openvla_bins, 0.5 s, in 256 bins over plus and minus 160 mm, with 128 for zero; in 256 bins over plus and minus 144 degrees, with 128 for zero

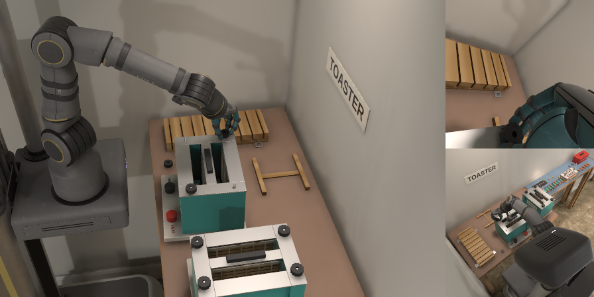R 4 -41 1332, -1 76 65, 66 -49 58, 18, tips 12 24 104, 18 55 105, 3 54 104. Base. Camera 1009, 0 -76 -65

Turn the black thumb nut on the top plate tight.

128 126 128 128 168 162 11 128 129 128 127 127 128 128 127 128 128 128 128
